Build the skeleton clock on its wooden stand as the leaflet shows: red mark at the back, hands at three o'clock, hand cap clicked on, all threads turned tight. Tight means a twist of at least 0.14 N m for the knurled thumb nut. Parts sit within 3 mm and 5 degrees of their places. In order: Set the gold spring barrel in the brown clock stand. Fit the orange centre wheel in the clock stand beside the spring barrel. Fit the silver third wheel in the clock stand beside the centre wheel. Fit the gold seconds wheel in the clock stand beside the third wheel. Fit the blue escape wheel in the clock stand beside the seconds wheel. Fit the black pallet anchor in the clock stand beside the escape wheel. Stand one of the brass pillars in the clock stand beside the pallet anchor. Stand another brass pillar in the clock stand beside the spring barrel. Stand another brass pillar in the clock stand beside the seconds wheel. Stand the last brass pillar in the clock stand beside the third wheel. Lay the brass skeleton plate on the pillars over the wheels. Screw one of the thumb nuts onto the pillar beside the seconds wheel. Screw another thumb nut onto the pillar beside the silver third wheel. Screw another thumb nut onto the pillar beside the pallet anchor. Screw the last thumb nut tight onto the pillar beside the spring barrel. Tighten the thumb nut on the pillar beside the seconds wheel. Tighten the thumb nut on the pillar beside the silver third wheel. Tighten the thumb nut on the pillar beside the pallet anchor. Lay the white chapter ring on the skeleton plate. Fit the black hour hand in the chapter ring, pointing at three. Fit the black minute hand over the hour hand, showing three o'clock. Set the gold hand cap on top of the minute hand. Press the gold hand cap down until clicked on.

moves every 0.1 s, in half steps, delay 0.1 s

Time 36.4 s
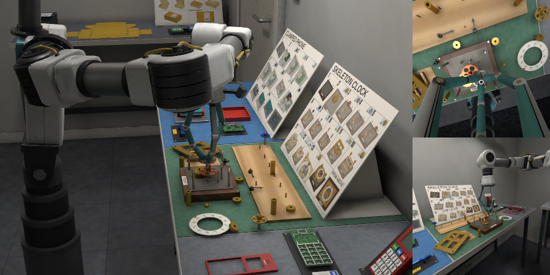C523 R506645569498600498435497424008t500490699i508505700m491505699e495569484

R502506501
R499504502500500500500
R499504502
hold
R497504501
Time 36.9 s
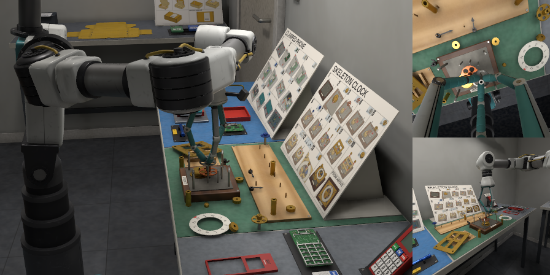C523 R506646569497600498435496424008t500490699i508505700m491505699e495570484

R496508502
R496510502
R498512503
R499512502
R499514502
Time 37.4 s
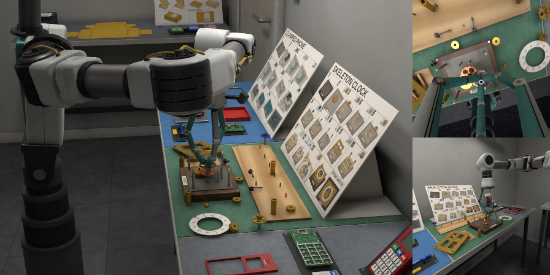C523 R506649569497600498435496424008t500490699i508505700m491505699e495571484

R497514501
R497514501
R497512501
R497512501
R499512502
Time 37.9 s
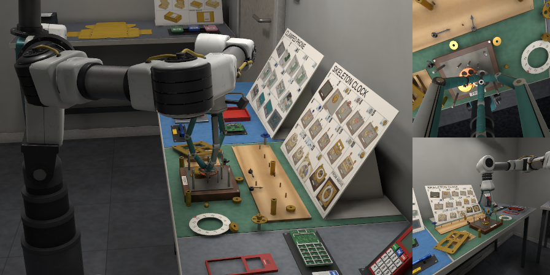C523 R506652569497600498435496424008t500490699i508505700m491505699e495572484

R498514503
R498514503
R498514503t500504499i492496497m508497497
R497510501
R497508501
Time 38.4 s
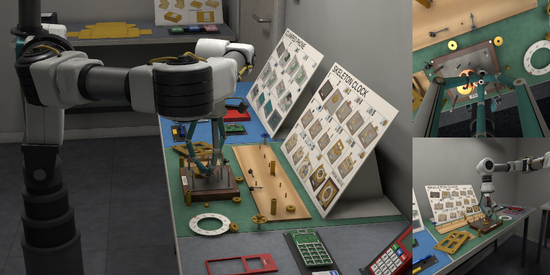C523 R506655569497600498435496424008t500490699i508505700m491505699e496574484

hold
hold
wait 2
Rt500502500i496498499m504498499
Rt500499500i500500501m500500501
Ri501501500m499501500
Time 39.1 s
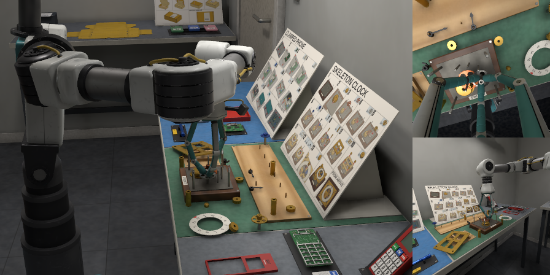C523 R506655569497600498435496424008t500489699i509505700m491505700e496574484

Rt500498500i501501500m499501500
Rt500498500i502501499m498501499
Rt500497500i502501500m498501500
Rt500495500i506503500m495503500
Ri505503500
Rt500497500
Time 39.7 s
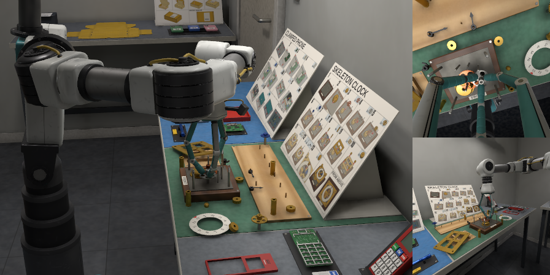C523 R506655569497600498435496424019t500484699i514508700m486508700e496574484

hold
R501486496
R507466486
R524454461501500498500
R542458430
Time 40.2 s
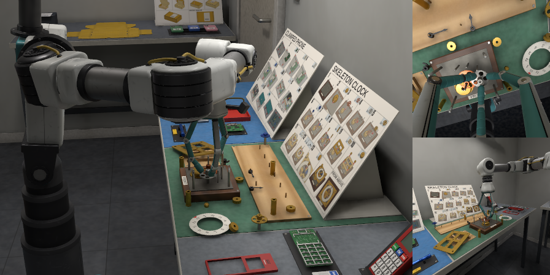C523 R508652567497600498435496424024t500482699i516509700m484509700e494573482

R561472401501502498500e435502425
R571490384501502498500
R578500374502502497500
R579506372
R577510371501500496500
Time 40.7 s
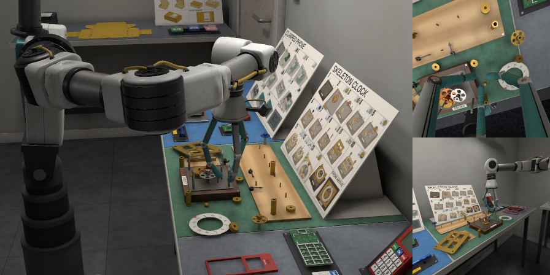C523 R521650546498600500435498424024t500482699i516509700m484509700e481575468

R574514376
R565522392501502496500
R551532414
R535532441
R518522469
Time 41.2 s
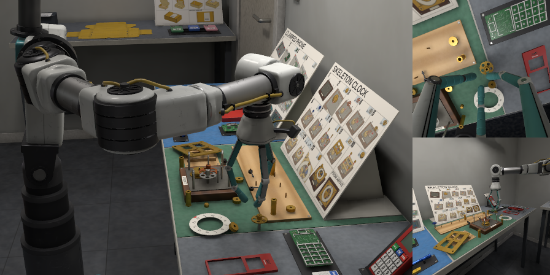C523 R534655526500600501434500425024t500482699i516510700m484509700e473579461

hold
hold
hold
hold
R501508503498496499500
R503518502498492499500
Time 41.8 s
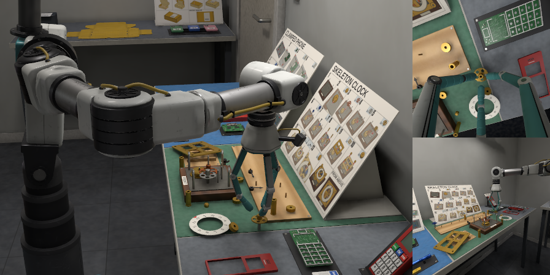C523 R535656524500600500434500425024t500482699i516510700m484509700e473580461

R503526502e505502503
R502526501500494500500e503502502
R499518502
hold
hold
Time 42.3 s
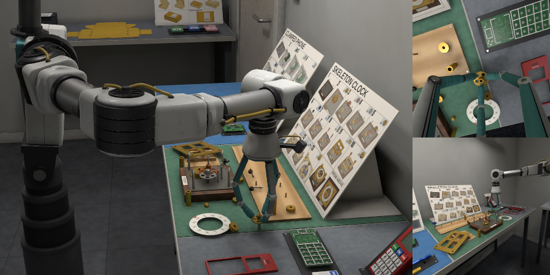C523 R536661524500600500437500422024t500482699i516510700m484509700e473580461

hold
hold
Rt500505500i495497500m505497500
hold
Rt500505500i499499499m505497499
Rt500505500i500500499m501500499
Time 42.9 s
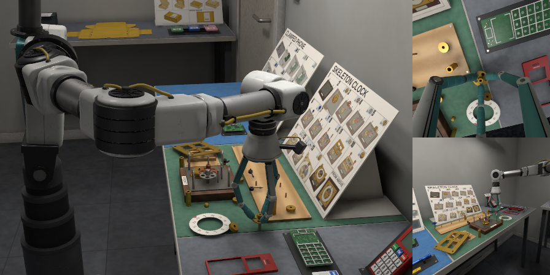C523 R536661524500600500437500422017t500486699i513507700m487507700e473580461

Rt500505500
Rt500505500
Rt500505500
Rt500505500
Rt500501500
